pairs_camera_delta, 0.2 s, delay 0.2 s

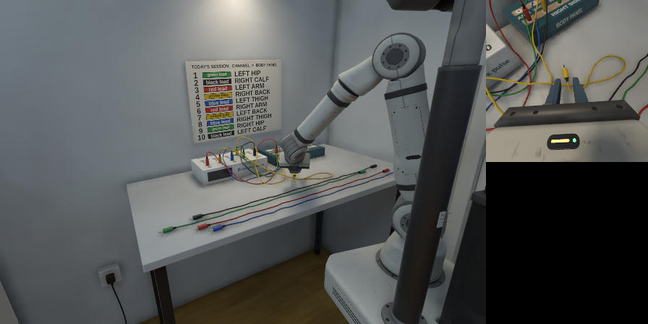R 214 30 1050, 20 36 91, 97 3 -23, 23. Base. Camera 427, -4 -95 -32

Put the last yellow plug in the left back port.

position x=+4 y=+8 z=+28 rotation rx=-0.3 ry=-6.3 rz=-2.2 | base forward=+0 left=+0 turn_left=+0.0
